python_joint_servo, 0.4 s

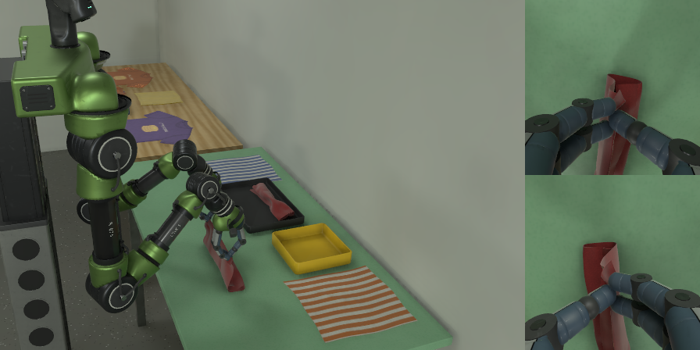R joints -23 -7 137 -15 -92 -161, 407 -113 117, 0 0 -100, -100 2 0, 0, tips 0 -6 143, 12 5 144, -12 5 144. L joints -23 -7 137 -17 -93 -159, 405 119 116, -1 0 -100, 100 8 -1, 0, tips 0 6 142, 12 -6 144, -12 -6 144. Torso joints 637. Base. Camera 18 -1424 1014, 31 85 -43, 94 -33 3
right.servo_j([-0.404, -0.129, 2.388, -0.269, -1.605, -2.818])
right.gripper.move(0.000)
right.move_thumb(0.000, -0.006, 0.143)
right.move_index(0.012, 0.005, 0.144)
right.move_middle(-0.012, 0.005, 0.144)
left.servo_j([-0.400, -0.130, 2.389, -0.300, -1.625, -2.778])
left.gripper.move(0.000)
left.move_thumb(0.000, 0.006, 0.142)
left.move_index(0.012, -0.006, 0.144)
left.move_middle(-0.012, -0.006, 0.144)
torso.move(0.637)
base.move(0.000, 0.000, 0.000)

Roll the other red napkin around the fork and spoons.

right.move_thumb(0.000, 0.004, 0.138)
right.move_index(0.012, -0.001, 0.142)
right.move_middle(-0.012, -0.003, 0.141)
left.move_thumb(0.000, -0.003, 0.138)
left.move_index(0.012, 0.001, 0.141)
left.move_middle(-0.012, 0.001, 0.141)
